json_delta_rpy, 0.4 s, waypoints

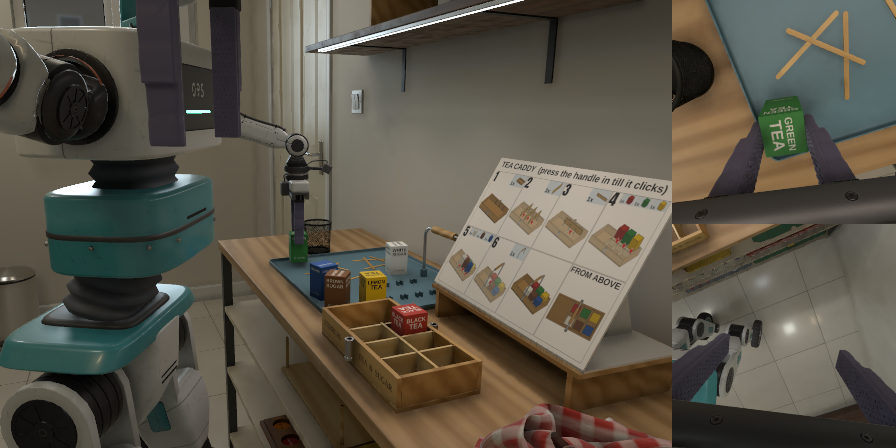R 288 -359 417, 0 0 -100, 0 -100 0, 128. L 186 612 81, 0 0 -100, 33 -95 0, 46. Base. Camera 454 -798 432, -11 97 -21, 99 11 1

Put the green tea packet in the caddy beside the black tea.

{"right": {"position": {"x": -0.1, "y": -0.3, "z": -0.1}}, "left": {"position": {"x": 15.7, "y": -29.8, "z": 57.0}, "rotation": {"roll": -0.2, "pitch": 0.0, "yaw": -4.4}, "grip": 0.34}}
